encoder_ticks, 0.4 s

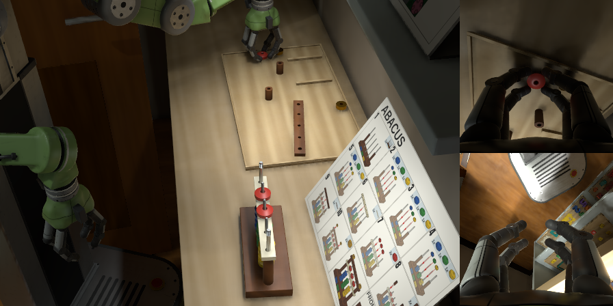R joints -8 -68 34 128 142 115 87, 168 -184 43, 0 0 -100, 46 89 0, 30, tips 18 -23 146, 18 23 147, -18 23 147, -18 -23 147. L joints 58 13 34 49 40 -119 -156, 341 616 24, 0 0 -100, 75 67 -1, 15, tips 19 16 146, 18 -15 147, -18 -17 146, -18 16 146. Torso joints 706. Base. Camera 721 -854 982, -24 71 -66, 96 29 -4
1955,1279,2432,3503,3661,3358,3039,30,18,-23,146,18,23,147,-18,23,147,-18,-23,147,2707,2199,2430,2608,2505,696,273,15,19,16,146,18,-15,147,-18,-17,146,-18,16,146,706,0,0,2048

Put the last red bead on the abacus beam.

1953,1279,2433,3502,3660,3359,3040,30,18,-23,147,18,23,147,-18,23,147,-18,-23,147,2707,2200,2424,2609,2498,708,267,1,19,9,144,18,-4,143,-18,-7,143,-18,6,143,706,0,0,2048
